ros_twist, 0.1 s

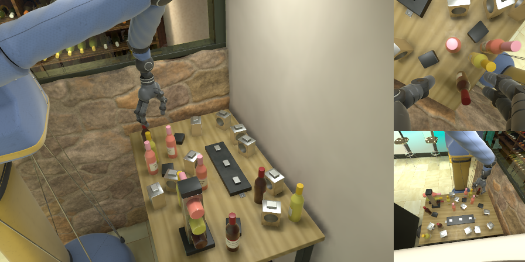R 573 102 222, -3 -3 -100, -86 -50 4, 90, tips 0 -57 177, 15 55 178, -15 56 178. Base. Camera 464 -1070 1010, 20 77 -61, 95 -31 -8

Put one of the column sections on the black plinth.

twist: {linear: {x: 0.159, y: -0.154, z: 0.006}, angular: {x: -0.02, y: 0.05, z: -0.77}}
gripper: {position: 0.091}
thumb: {thumb_x: 0.000, thumb_y: 0.000, thumb_z: 0.000}
index: {index_x: 0.000, index_y: 0.000, index_z: 0.000}
middle: {middle_x: 0.000, middle_y: 0.000, middle_z: 0.000}
cmd_vel: {linear: {x: 0.000, y: 0.000}, angular: {z: 0.00}}
